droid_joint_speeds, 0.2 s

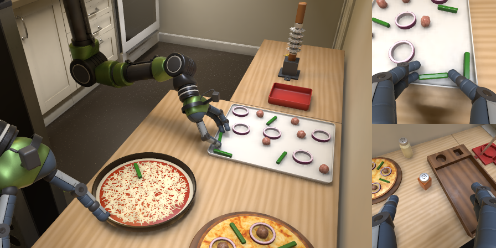R joints 43 9 137 50 -110 87, 472 -453 1027, 58 -35 -74, -42 -90 10, 126, tips 0 -75 146, 12 74 147, -12 74 147. L joints -6 -3 111 35 -72 77, 580 129 823, 66 6 -75, -2 -99 -11, 50, tips 0 34 145, 12 -32 146, -12 -35 147. Torso joints 561. Base. Camera 741 -688 1439, -26 78 -57, 95 32 0

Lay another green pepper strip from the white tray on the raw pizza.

[0.00, 0.00, 0.00, 0.00, 0.00, 0.00, 0.00, 0.000, 0.000, 0.000, 0.000, 0.000, 0.000, 0.000, 0.000, 0.000, -0.02, 0.04, 0.19, -0.05, -0.17, 0.15, 0.72, 0.000, 0.000, 0.000, 0.000, 0.000, 0.000, 0.000, 0.000, 0.000, 0.000, 0.000, 0.000, 0.00]
